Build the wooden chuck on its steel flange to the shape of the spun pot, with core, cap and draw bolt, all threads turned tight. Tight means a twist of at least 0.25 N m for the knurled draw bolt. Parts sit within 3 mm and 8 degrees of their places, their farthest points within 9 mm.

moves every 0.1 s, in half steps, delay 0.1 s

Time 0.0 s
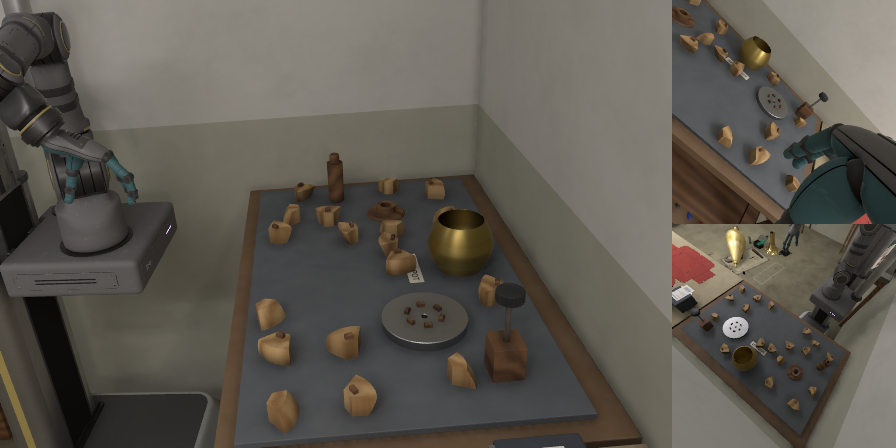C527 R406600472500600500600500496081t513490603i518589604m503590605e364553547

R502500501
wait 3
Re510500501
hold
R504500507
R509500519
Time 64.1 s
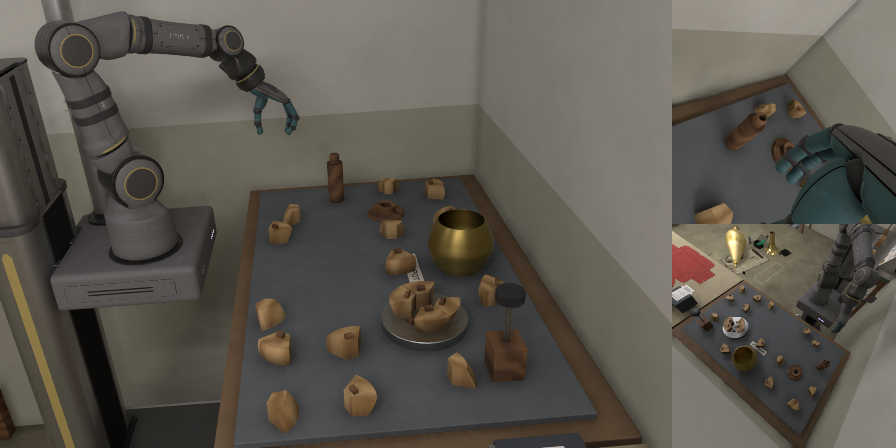C527 R461616590490599498596510526048t512509604i518570605m503570605e383555531

R495606548498454506500
R495610548499454504500
R495606546499456504500
R493598546499458504500
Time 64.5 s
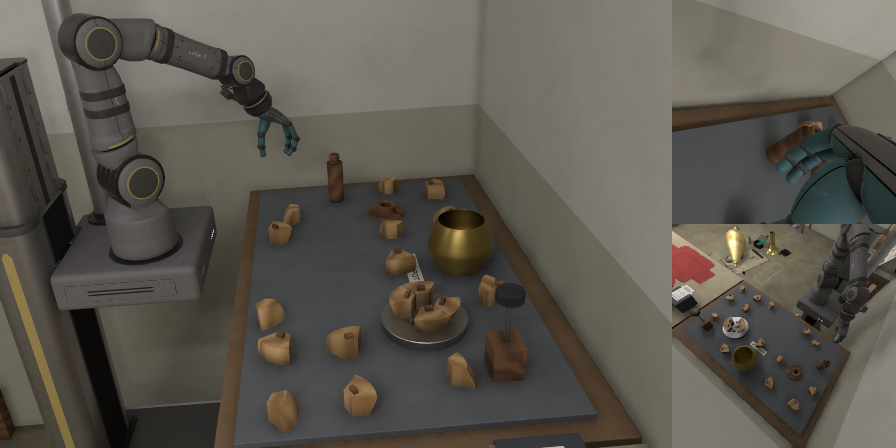C527 R459632598487599493585514550048t512509604i518570605m503570605e392553537

R493582540499462504500
R495566534497468503500
R497546524498476501500
R498530516499484502500
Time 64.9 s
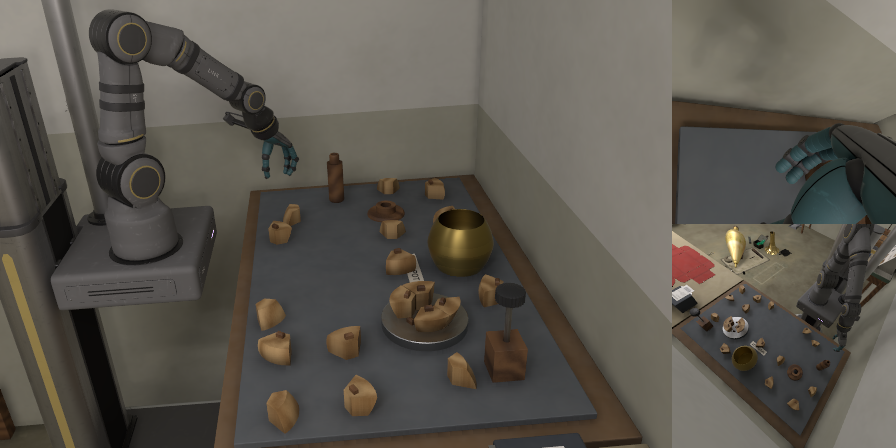C527 R458650606487598488569517571048t512509604i518570605m503570605e402554546

R500516508
R499506502
hold
hold
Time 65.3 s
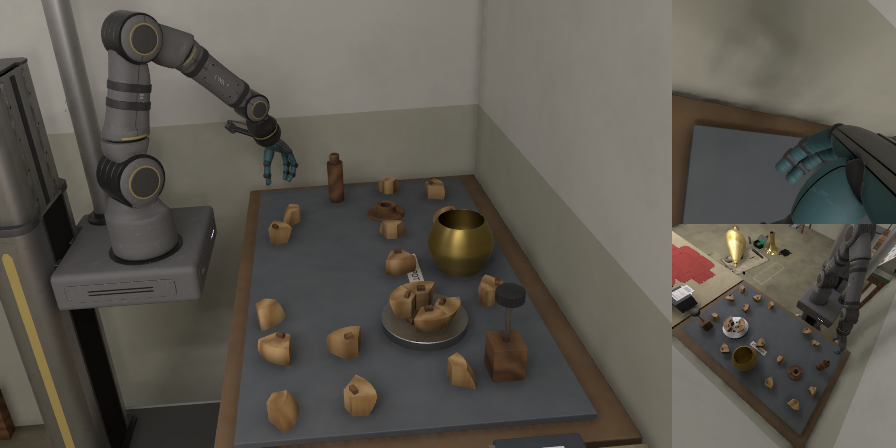C527 R457654608487598487563518575048t512509604i518570605m503570605e405555549

hold
hold
hold
R503498497
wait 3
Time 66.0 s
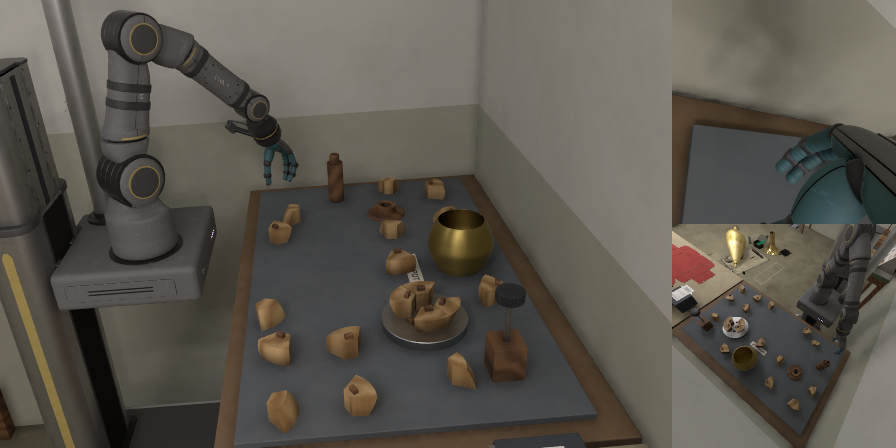C527 R458654608487598487563518575048t512509604i518570605m503570605e405555549

B500499500
B500492500
B499479500
B499462500
B499449500
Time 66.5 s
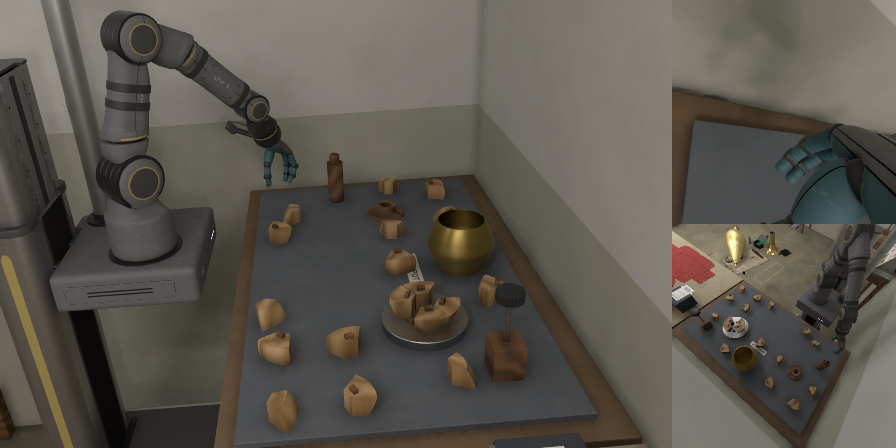C527 R458654606487598487563518575048t512509604i518570605m503570605e405555546

B499440500
B499437500
R500500500 B499438500
B499445500
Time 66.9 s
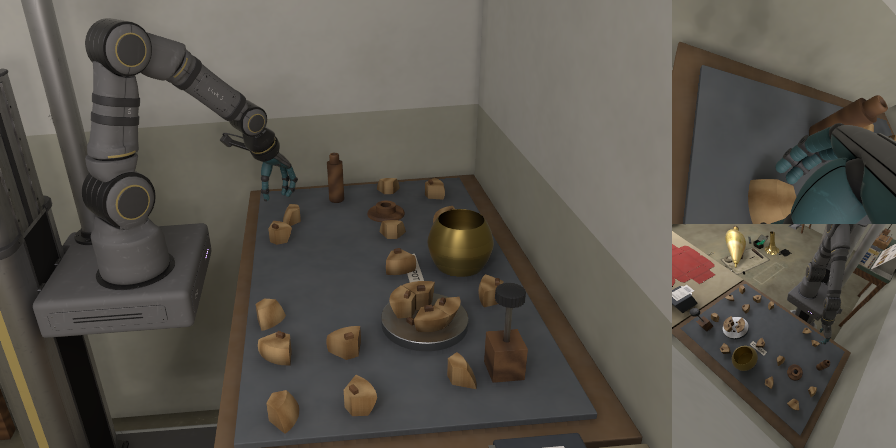C527 R458654586487598487563518575048t512509604i518570605m503570605e406555523

B499456500
B499471501
B500487501
hold
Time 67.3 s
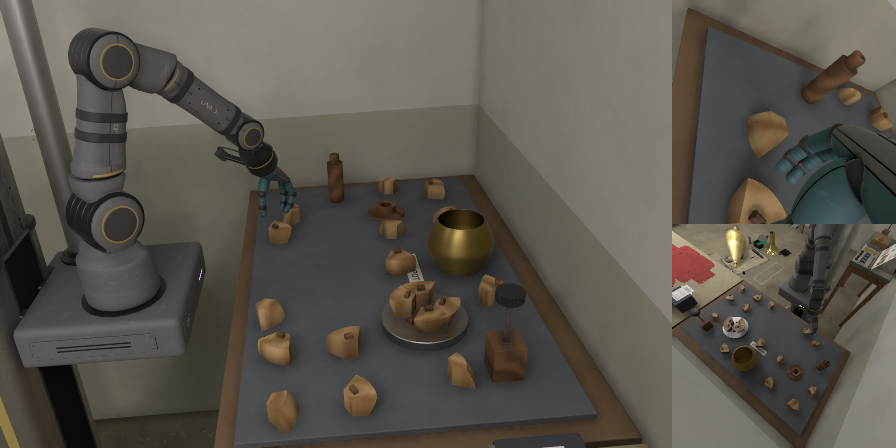C527 R459654564487598487563518575048t512509604i518570605m503570605e406555505

hold
hold
hold
R504510495
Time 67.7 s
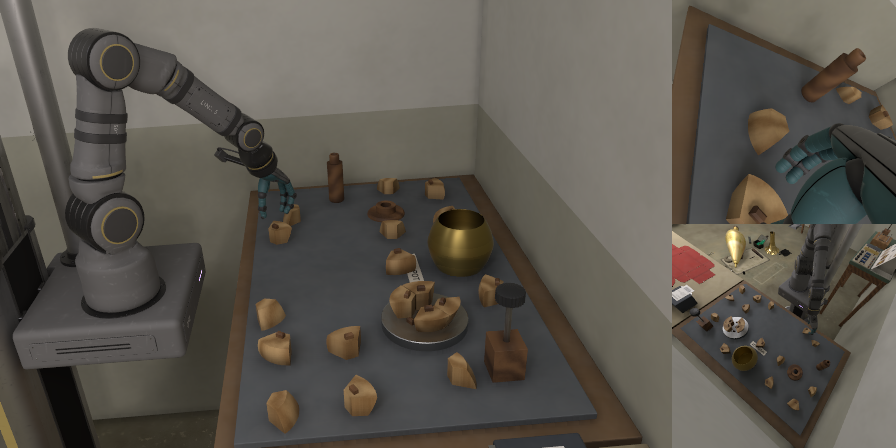C527 R459654564487598487563518575048t512509604i518570605m503570605e407555505

R506520493
R507532491
R507536490
R506536493
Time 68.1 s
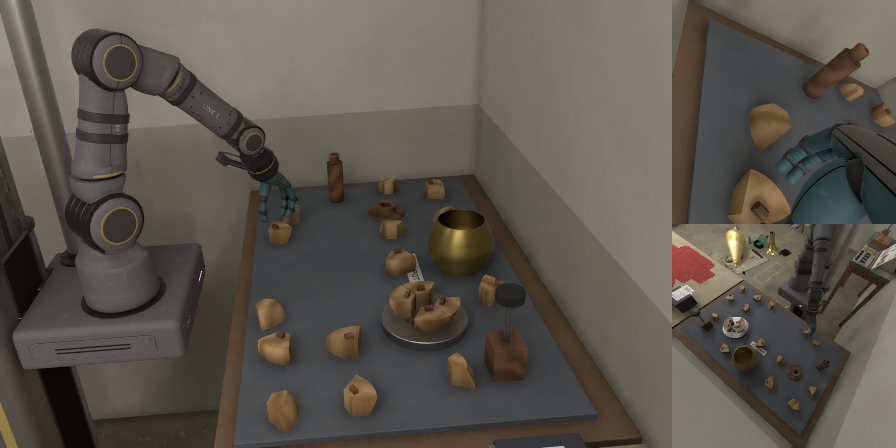C527 R460657563487598487563518575048t512509604i518570605m503570605e408555506

R504532495
R501528498
R501524498t501504500i500497500m500497500
R501518498t501506500i500495500m500495500
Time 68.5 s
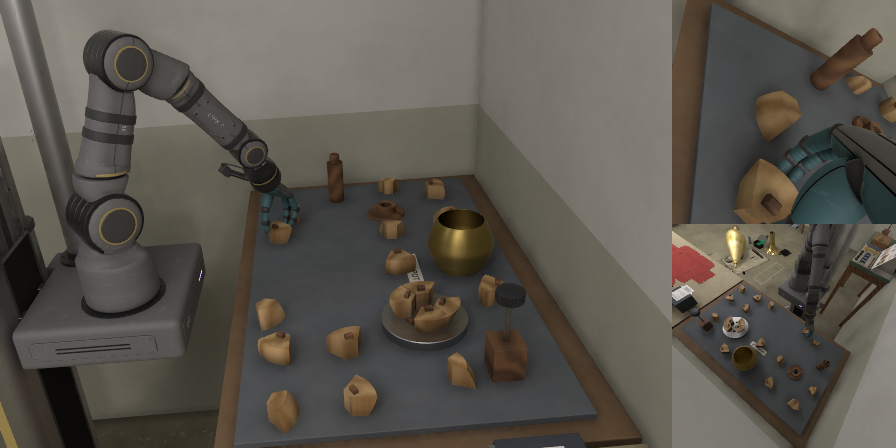C527 R460662562487598487563518575048t512509604i518570605m503570605e411557508

R501512498t500506500
Rt500505500i500495500m500495500
Rt500504500i500495500m500495500
Rt500504500i500495500m500495500
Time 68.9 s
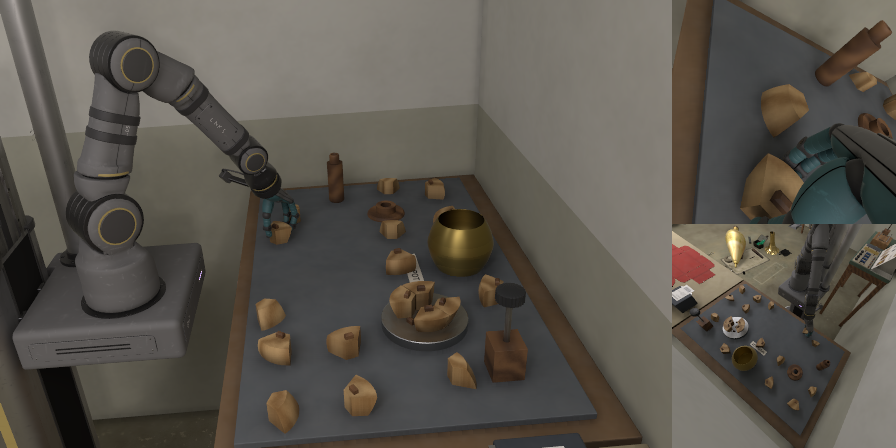C527 R460665562487598487563518575038t513515604i518565605m503565605e413557509

Rt500504500i500495500m500495500
Rt500499500i500499500m500498500
Rt500503499i500497499
Rt501508499i500495499m500499499
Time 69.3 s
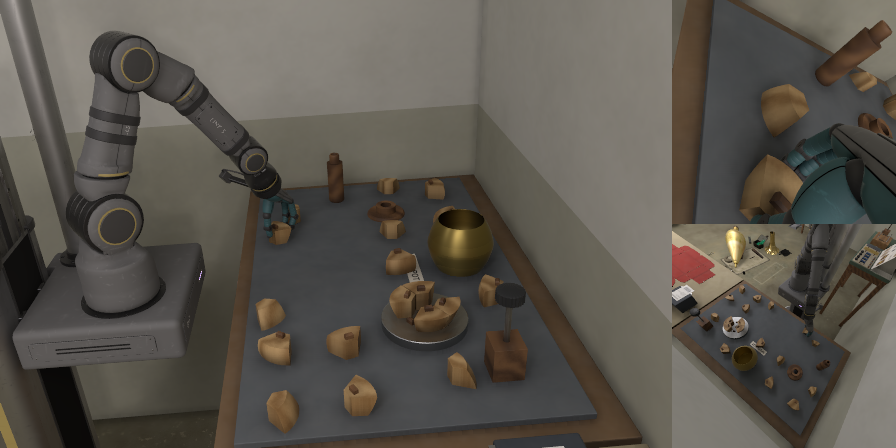C527 R460665562487598487563518575033t513515605i518561606m503560605e413557509

Rt501512498i500494499m500498499
hold
Rt501511498i499492498m500496499
hold
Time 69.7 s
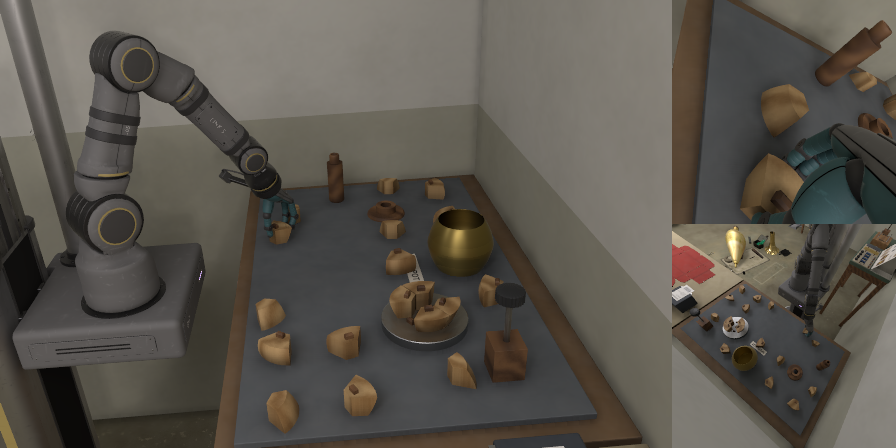C527 R460665562487598487563518575031t513518604i518561605m503561605e413557509

hold
R502490499t500511498
R502480499
R506460493
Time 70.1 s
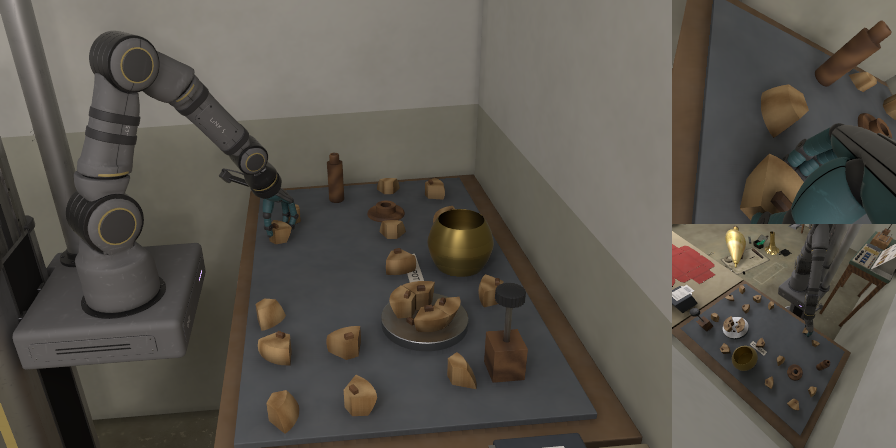C527 R460665562487598487563518575030t513517604i517560605m503560605e413557509

R512444487
R529428473
R546422457500504500500
R565432440
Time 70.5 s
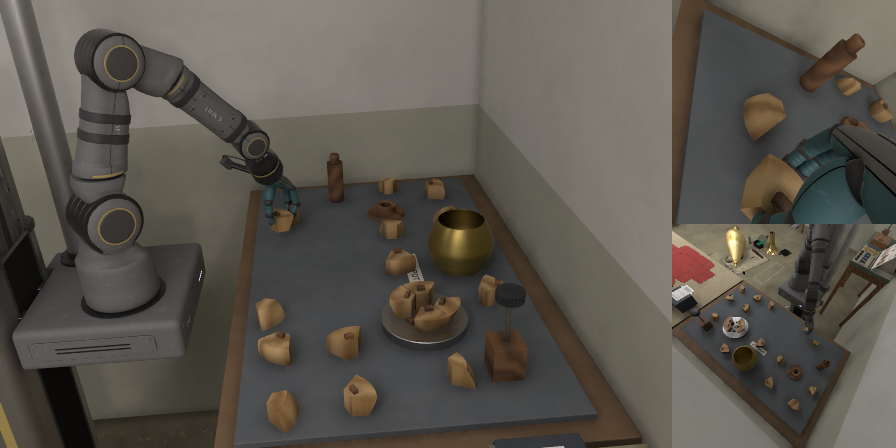C527 R463655560488598487563518575030t512517604i517560605m503560605e409555505

R578448422500506500500
R592470412498506499500
R598486405498508499500
R600496404500508500500
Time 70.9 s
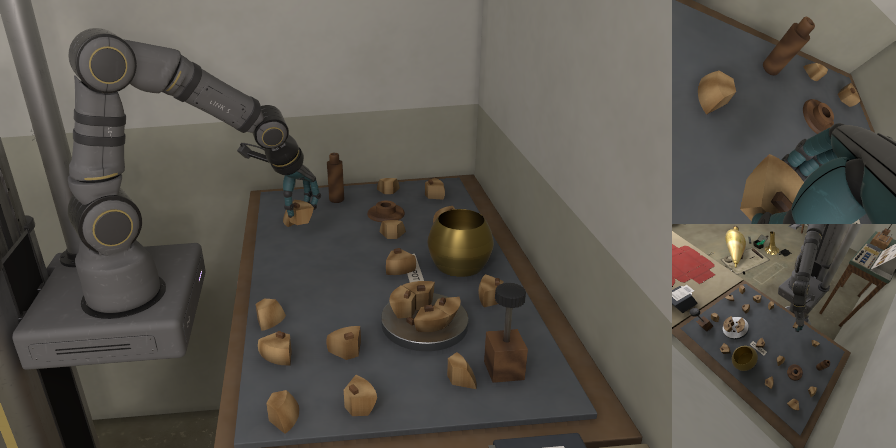C527 R476647547487598487566518573030t512517604i517560605m503560605e407555501

R601500402500508500500
R601500402500508500500
R601500402499508498500
R600500404501508498500
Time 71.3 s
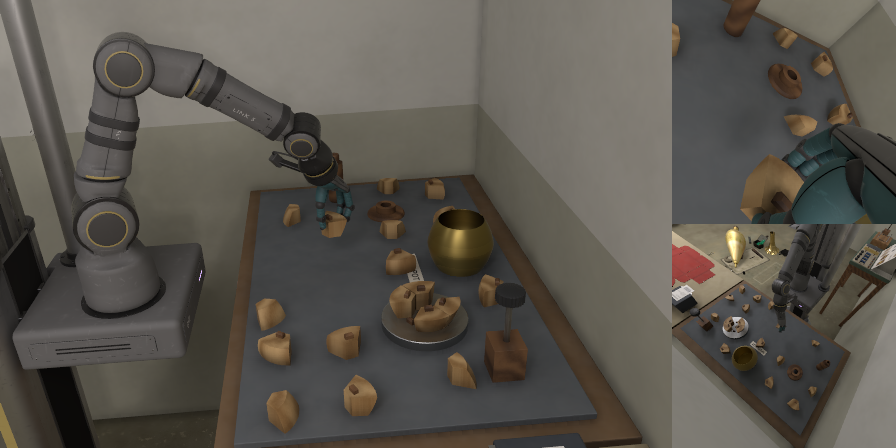C527 R493646531486598488569518570030t512517604i517560605m503560605e416557501

R601500402501510498500
R601500402500508500500
R601500402500508500500
R600500404499508498500
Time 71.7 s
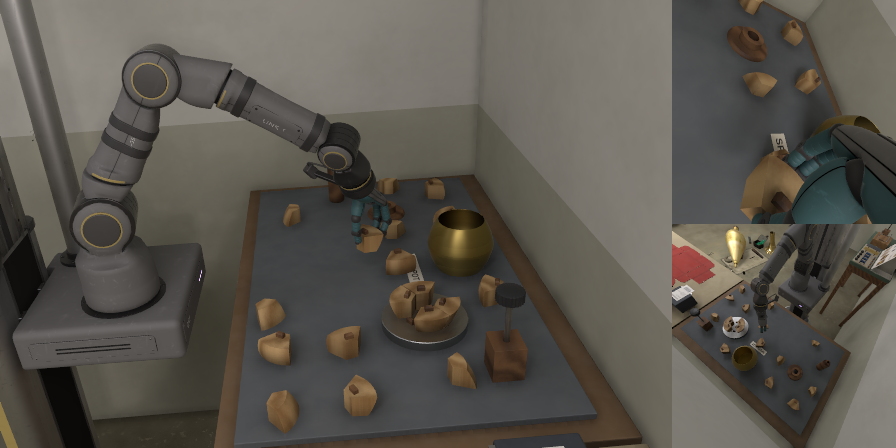C527 R510647514486598489573518566030t512517604i517560605m503560605e427561499

R600500404499508498500e576556482
R600500406501508498500e577564478
R595500408501508498500
R586500418501508498500
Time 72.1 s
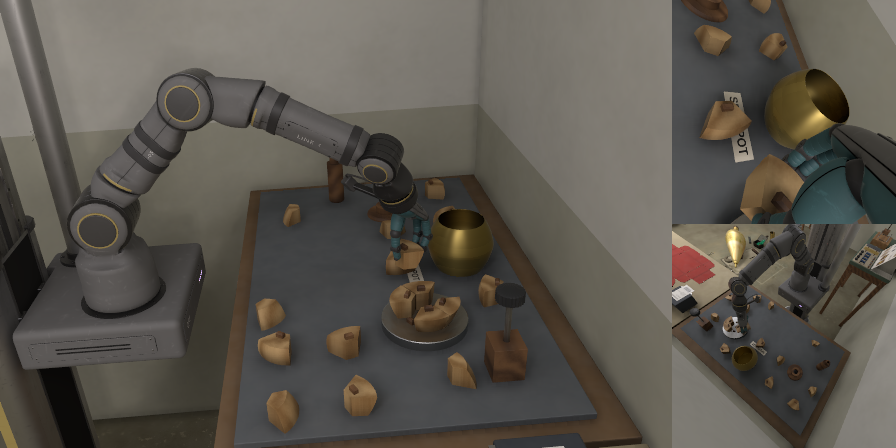C527 R525647500486598489575518563030t512517604i517560605m503560605e440571496

R572498431
R554498449499504498500
R537498465
R520502481
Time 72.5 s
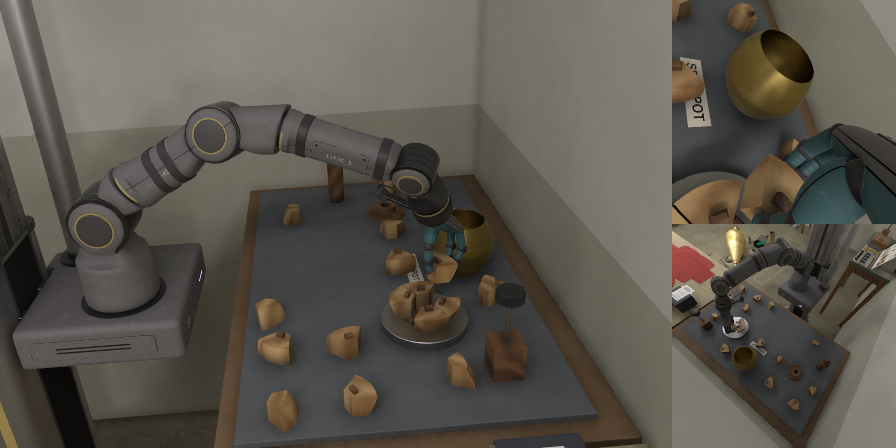C527 R539647487486598490578518561030t512517604i517560605m503560605e451583491

R509504492500502500500
hold
hold
hold
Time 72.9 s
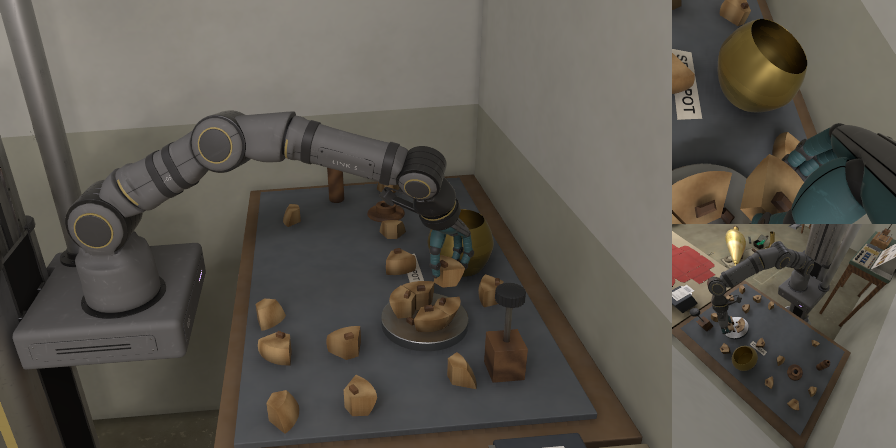C527 R540647485486598490578518560030t512517604i517560605m503560605e453586489

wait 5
R496508501498500499500
R491518502
R490526499
R492528498498500499500
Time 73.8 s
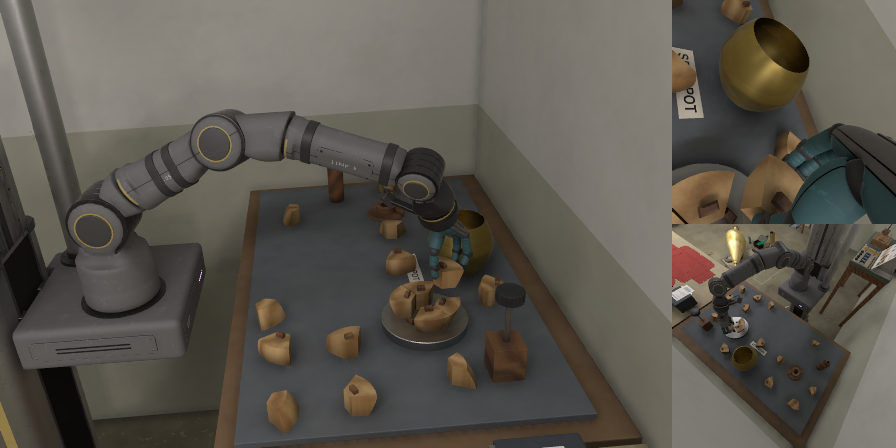C527 R540649486486598489578518560030t512517604i517560605m503560605e452585490

R495530496
R495528496
R495526496
R495522495
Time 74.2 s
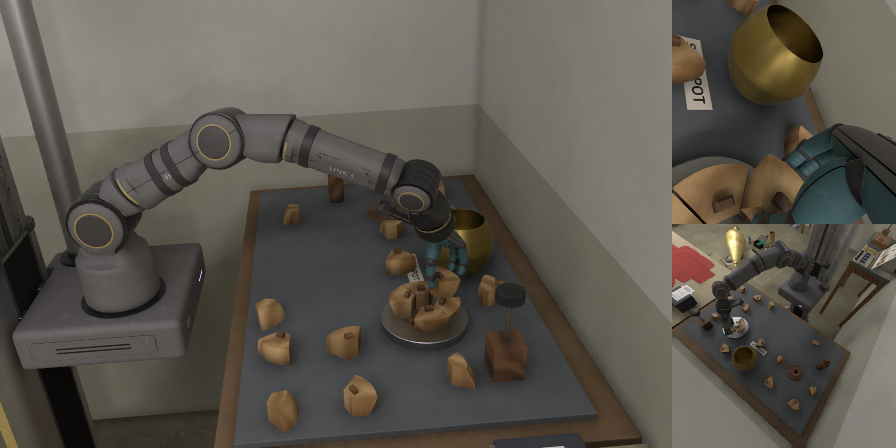C527 R539654485486598488578518560030t512517604i517560605m503560605e452585490

R497518497
R499516498
R500512500
R500512500i500493499
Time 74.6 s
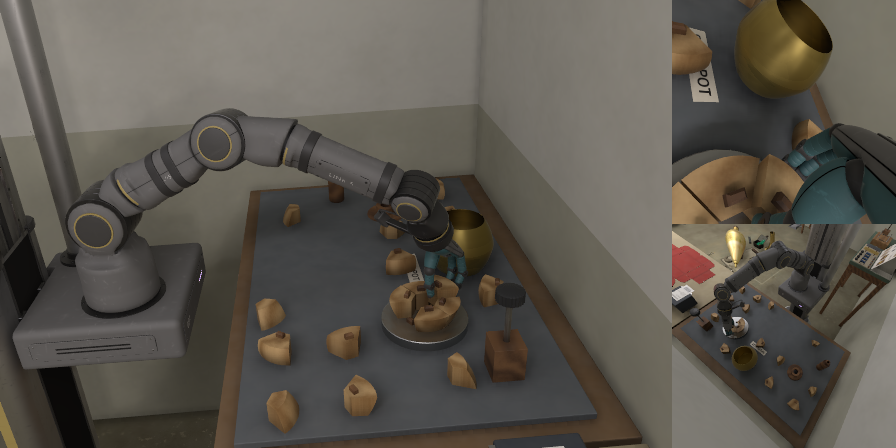C527 R538657485486598488578518559030t512517604i517560605m503560605e452586490

R500510500
R500512500
R501512498
R501510498
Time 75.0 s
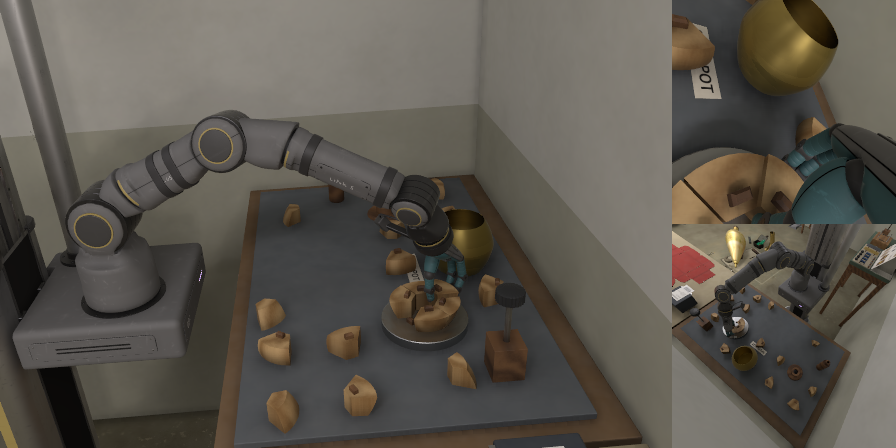C527 R538659485486598488578518560030t512518604i517560605m503560605e453586490

R501506498
R500502500
hold
hold
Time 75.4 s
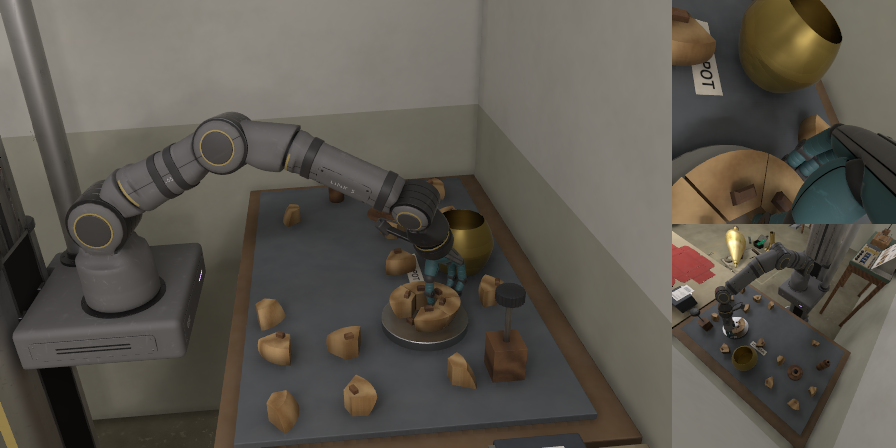C527 R538661485486598488578518559030t512518604i517560605m503560605e453587489

Rt501506499i500497499m500498499
R500498500t501500500i500500501m500499500
Rt500499500i500501500m500501500
Rt500498500i500502500m500502500
Rt500498500m500503500
Rt500497500i500503500m500503500
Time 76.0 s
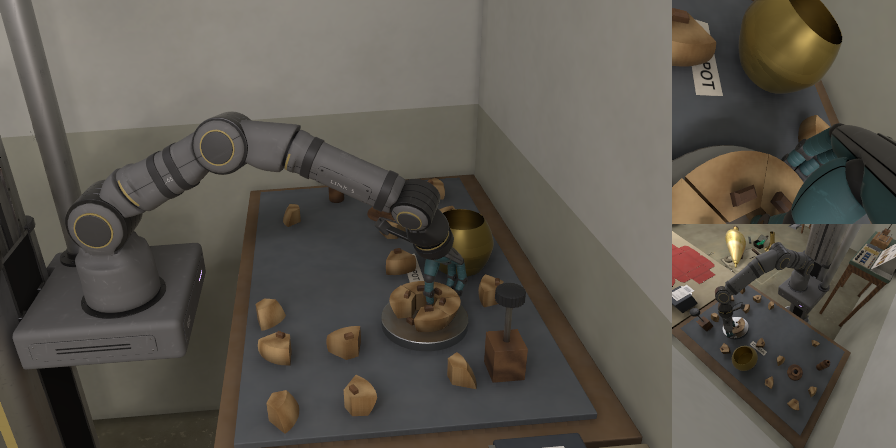C527 R538661485486598488578518559034t513515604i518562606m503562605e453587489

R500492500t500492500i500508500m500508500
R500486500t500493500i500508500
R499468498m500506500
R499452498
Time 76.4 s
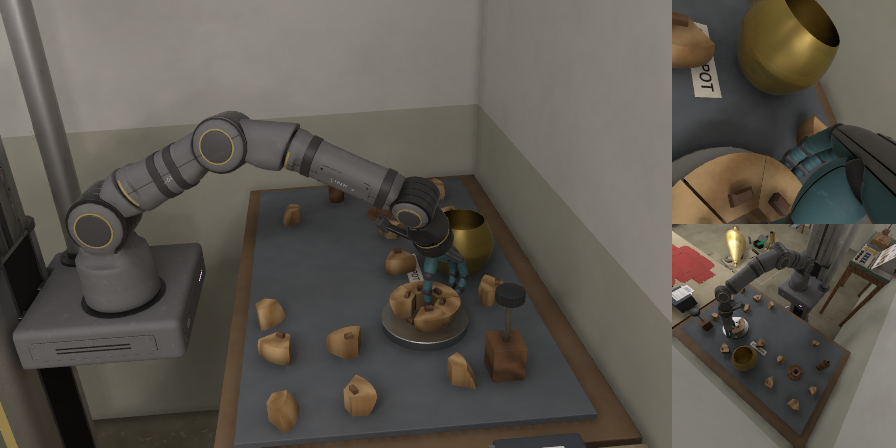C527 R538659485486598488578518559048t512509604i518569606m503569605e453586489

R493428490501500498500
R487410482
R475400464503502497500
R465396448503504497500
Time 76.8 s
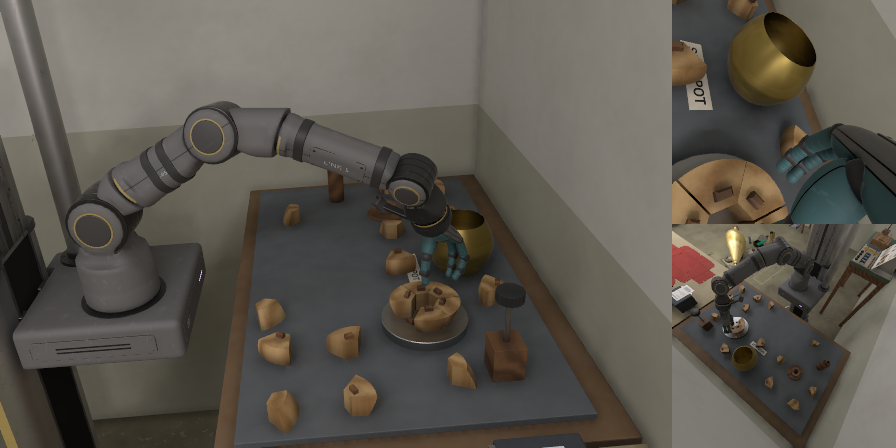C527 R537650484487598488578518560051t513508604i518571605m503571605e450582489

R453402431505504495500
R443412421505504495500
R436428409505504495500
R432444404505506495500
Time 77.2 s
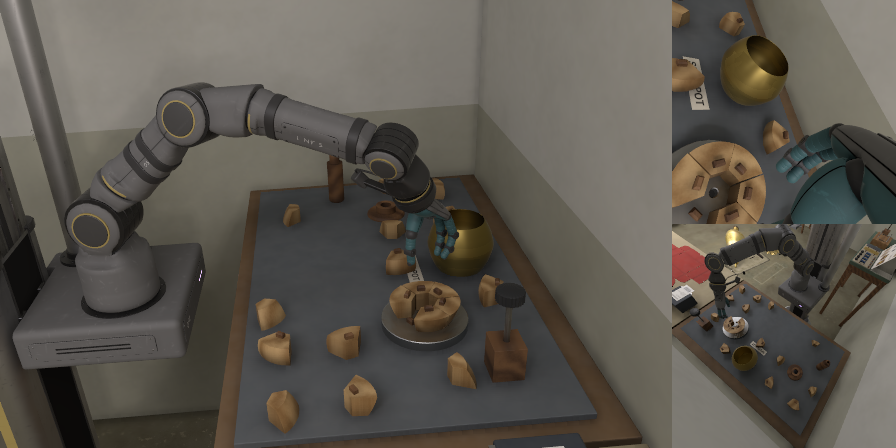C527 R530633474489599491580514558051t513508604i518571605m503571605e443574486

R430462397506506493500
R428478396506506493500
R426490394506506493500e466482474
R426498394506506493500
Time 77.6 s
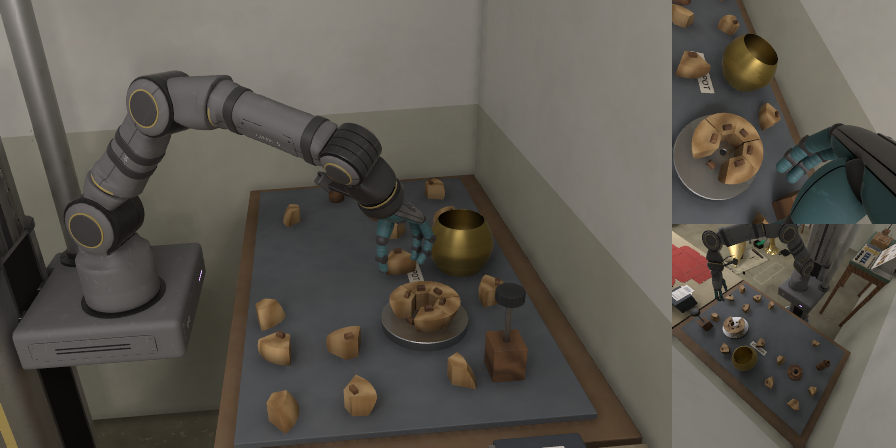C527 R517625455494600495583508556051t513508604i518571605m503571605e434567480

R430500397506504493500
R432500402504504493500
R441500417504504493500
R453500432504504495500
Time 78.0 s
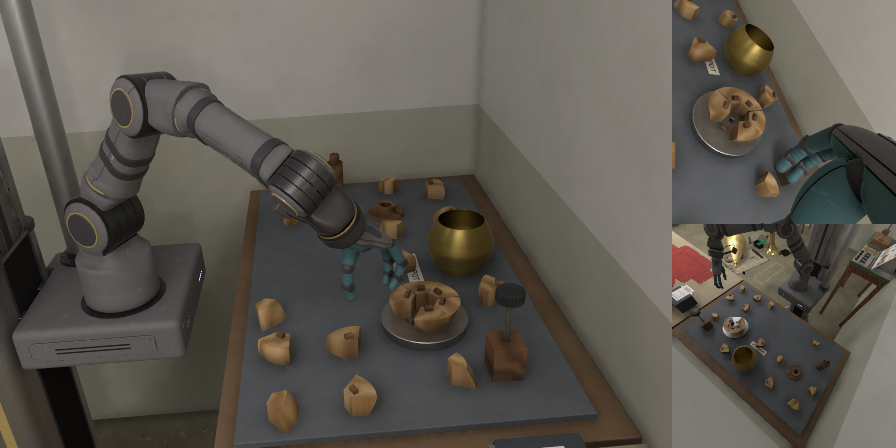C527 R506625439497600498584503554051t513508604i518571605m503571605e430566475

R466500453
R480500469502502499500
R488500484
R496500493
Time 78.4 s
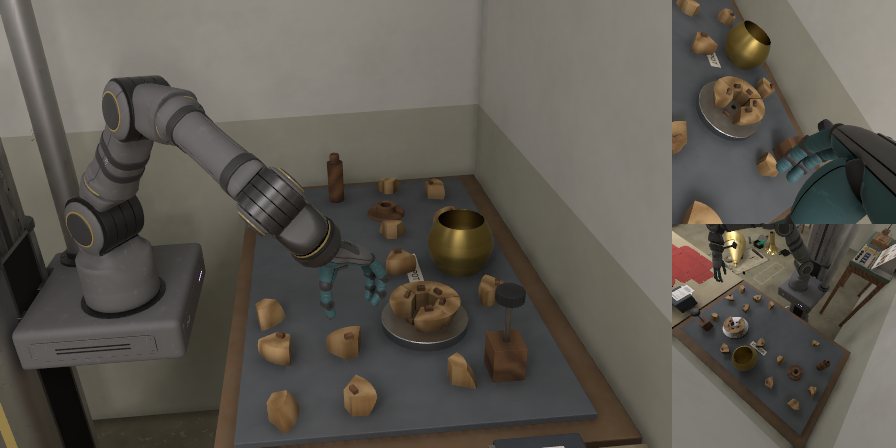C527 R499625430500600500585500552051t513508604i518571605m503571605e428566472

hold
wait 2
R502506501501500504500
R504516501502500507500
R506532500506500516500
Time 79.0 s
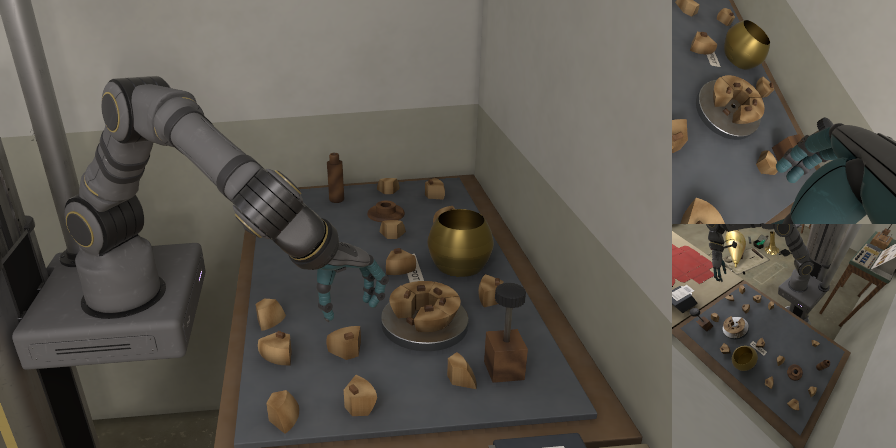C527 R499625429500600500585500552051t513508604i518571605m503571605e428566471

R508550500510500522500
R510572501513500529500
R510590501513500533500
R510600501512500530500
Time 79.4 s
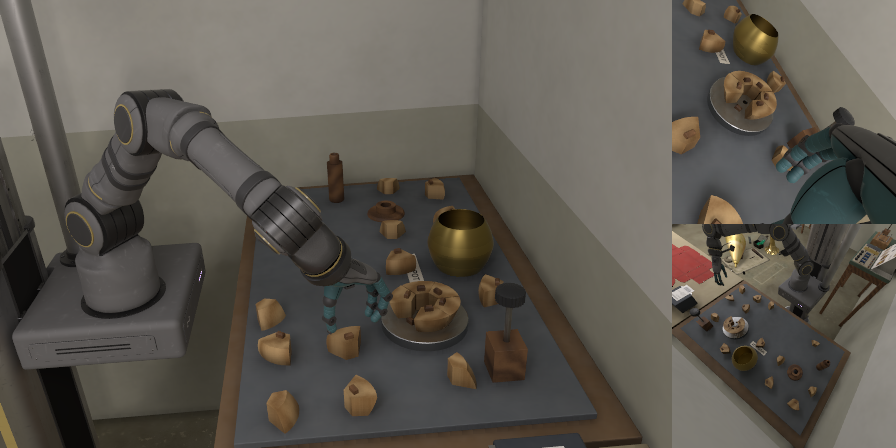C527 R500632429489599505585507552051t513508604i518571605m503571605e433571468

R508600500510500524500
R504590499506500514500
R502574501
R502552501
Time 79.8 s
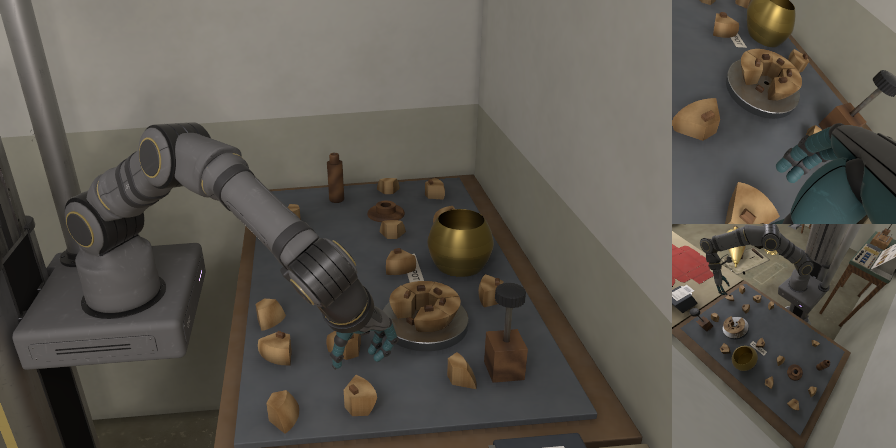C527 R500647429474596511583516553051t513508604i518571605m503571605e441582463

R500534500
R500516500
hold
hold
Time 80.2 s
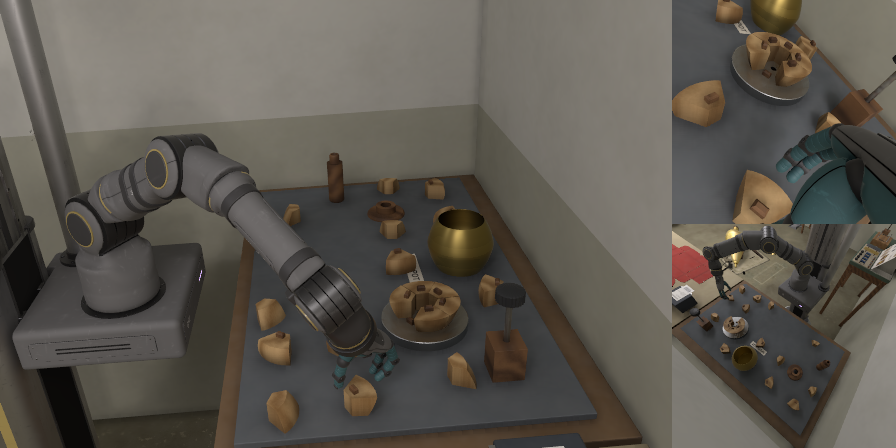C527 R501656429473595512583517553051t513508604i518571605m503571605e442585462

hold
hold
R499512502
R499524502
R499534502
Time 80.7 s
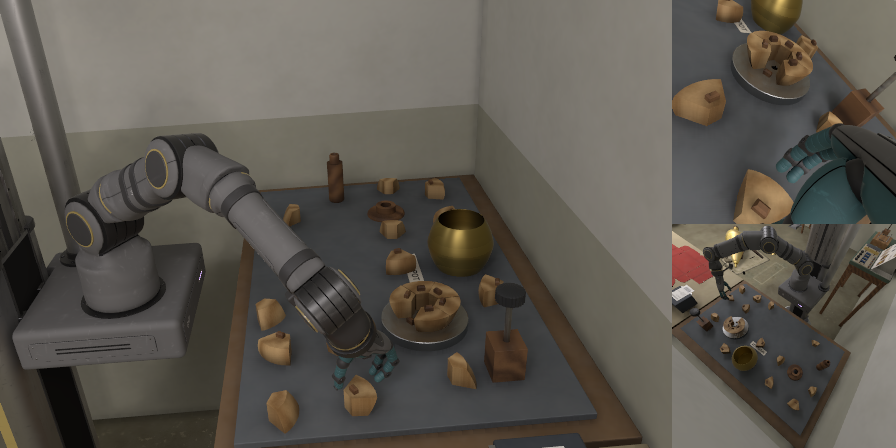C527 R501657430473596512583517553051t513508604i518571605m503571605e442585462

R501532502
R499528502
R499524502t500503500i500498500m500497500
R500518500t500506500i500495500m500495500
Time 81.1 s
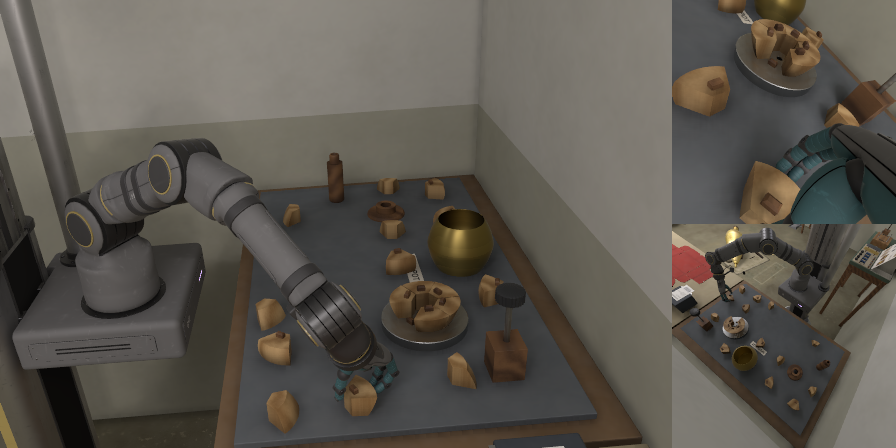C527 R500663430473595512583517553051t513508604i518571605m503571605e443587461

R500512500
R502506501t500505500i500495500m500495500
Rt500504500i500495500m500495500
Rt500504500i500495500m500495500
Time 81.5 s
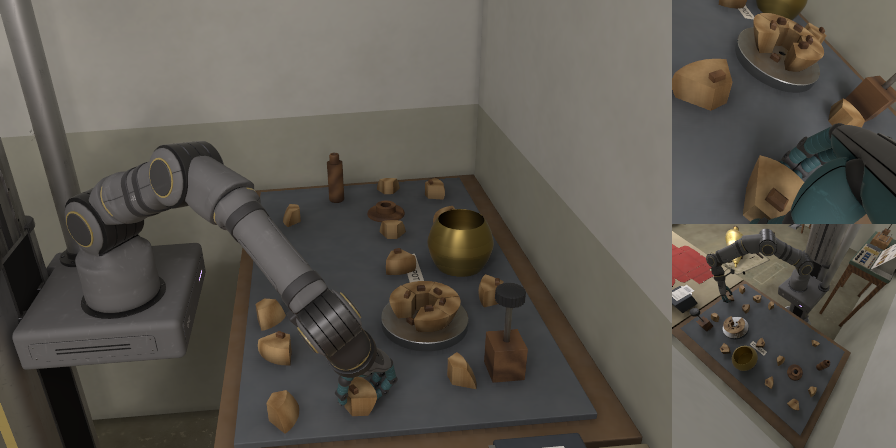C527 R500665430473595512583517553039t513513604i518565606m503565605e443588461

R500500500t500504500i500494500m500495500
Rt500504500i500494500m500495500
Rt500499500i500499500m500495500
Rt500501500i500498500m501500500
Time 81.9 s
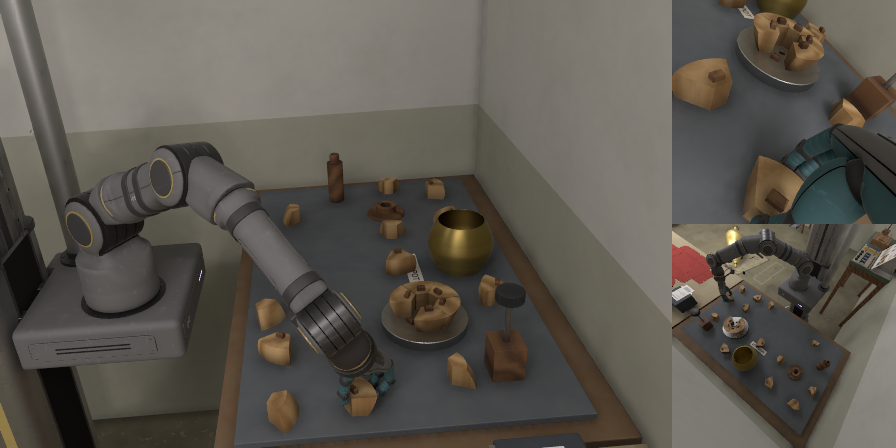C527 R500665430473596512583517553032t513515605i518560606m503560605e443588461

Rt500506499i500496499m500500499
Rt501512498i500493498m500499499
Rt501513498i500492498m500497499
hold
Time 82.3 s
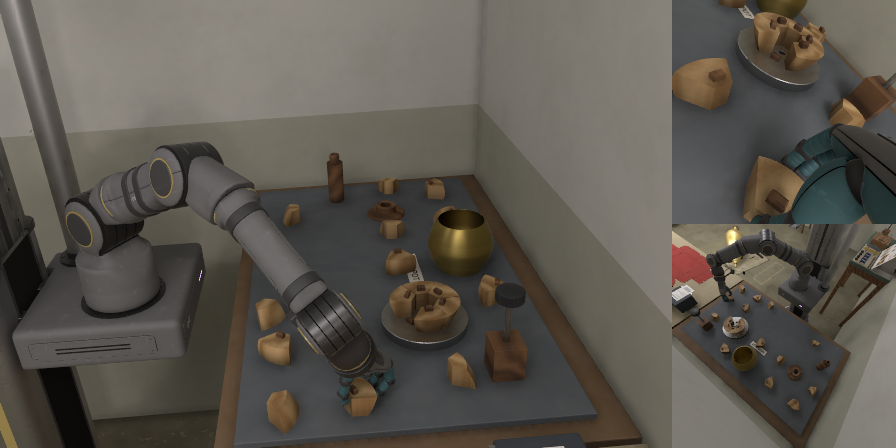C527 R500665430473595512583517553031t512516604i518560606m503560605e443588461

Ri500492498m500496499
hold
R500498500
R500492500
R500484500
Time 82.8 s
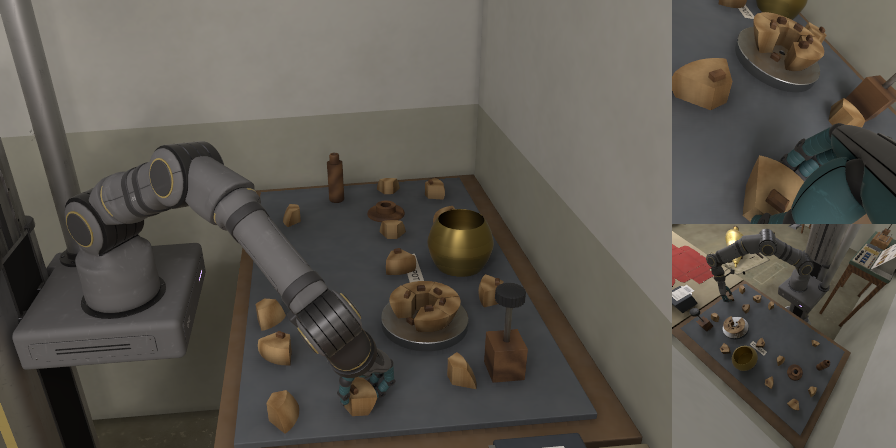C527 R500665430473595512583517553030t513516605i518559605m503559605e443588461

R500468500499502502500
R501452502499506502500
R503434505500512500500
R504426509500518500500e487462525
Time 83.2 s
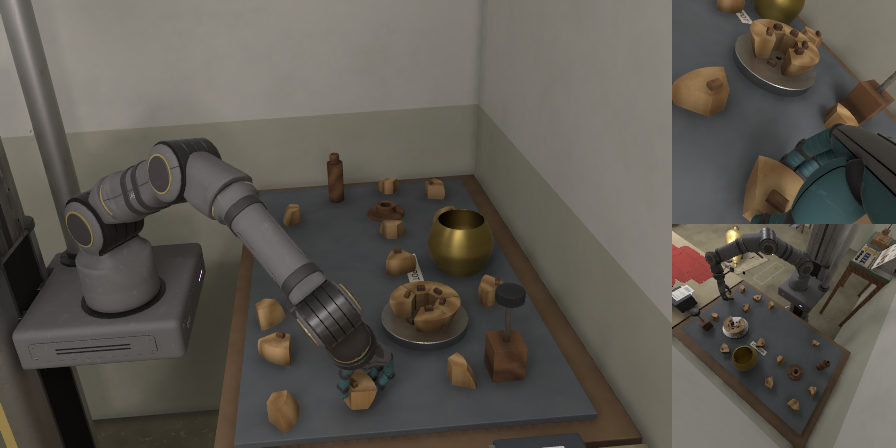C527 R500661430472595512584518552030t513516605i518559605m503559605e443586462

R507430512500526500500
R508444515500534500500
R510462517500540500500
R509478519500542500500
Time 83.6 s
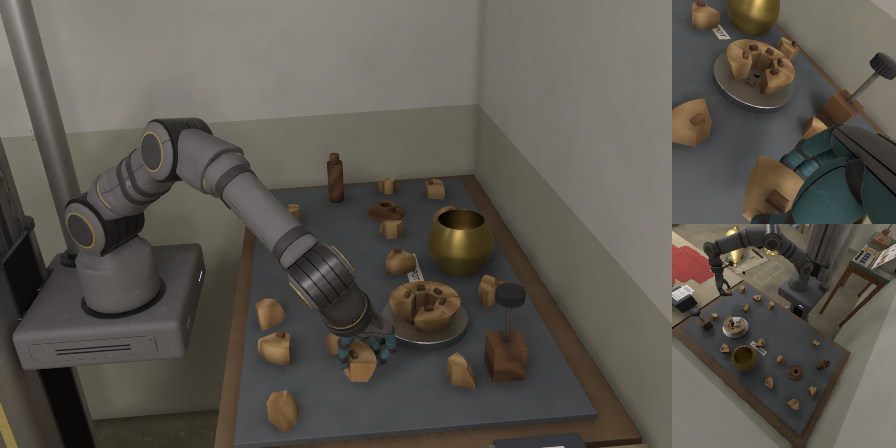C527 R501651432474595515589518543030t513516605i518559605m503559605e440579466

R509490519500542500500
R509496519500544500500
R509498519500544500500
R509498519500544500500
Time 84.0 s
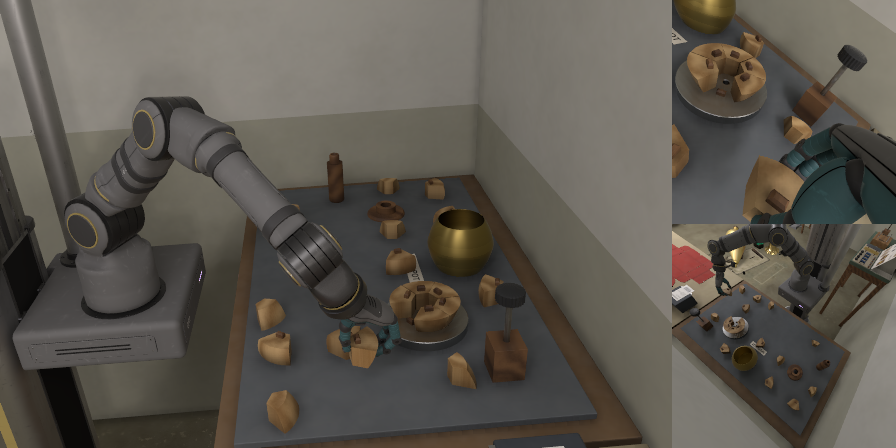C527 R503647435479595521597517517030t513516605i518559605m503559605e437573472

R510500522500544500500
R510500522500544500500
R510500522500544500500
R509498519499544502500
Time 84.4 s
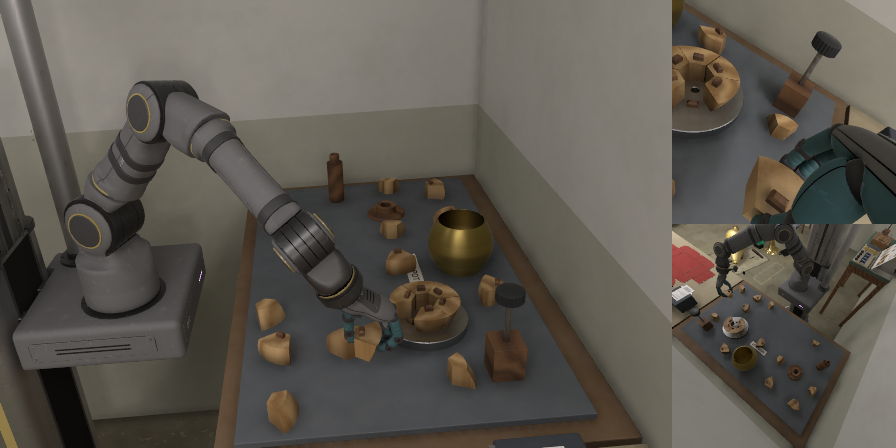C527 R505647439485595526598517491030t513516605i518559605m503559605e434569477

R509498519499544502500
R509498519498544499500t502512498i499492499
R509500521498544499500
R509500521498544499500
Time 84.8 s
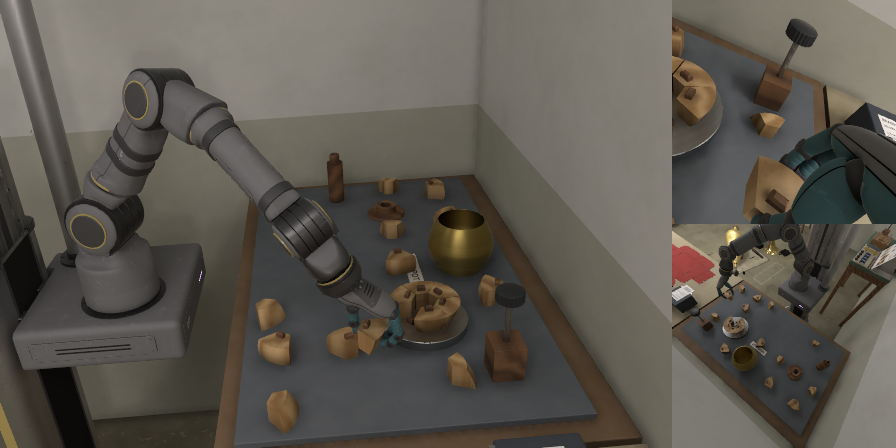C527 R507647442492595529592518466030t513516605i518559605m503559605e432565483

R510500522500544500500
R511498520500544500500
R509498519500544500500
R509500521499544502500
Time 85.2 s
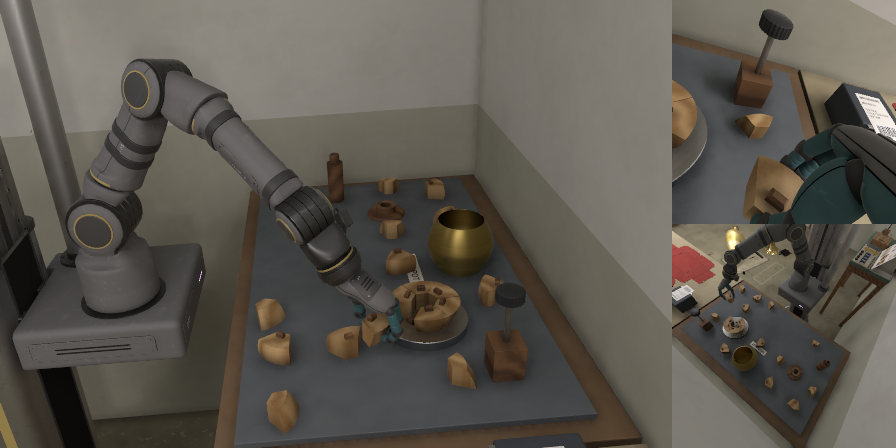C527 R508647446499596530582518445030t513517605i518560606m503559605e431564489

R509500519499540502500
R509500519499536502500
R506500514500528500500
R504498509500522500500
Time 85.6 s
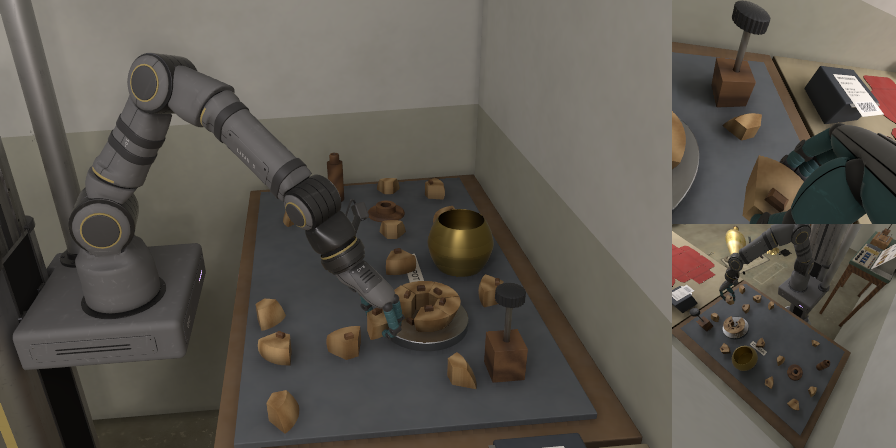C527 R510647449506596529564518425030t513517605i518560606m503559605e431564496

R503500505e507504521
R501500502500506500500
hold
hold
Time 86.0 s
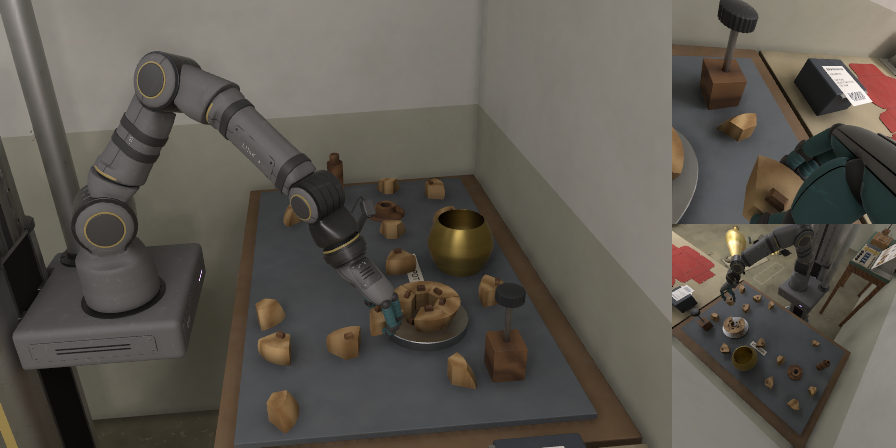C527 R511647451509596528557518419030t513517605i518560606m503559605e432565500

R501498498
hold
R502498501500506500500
R503500505500512500500
R506500510500520500500
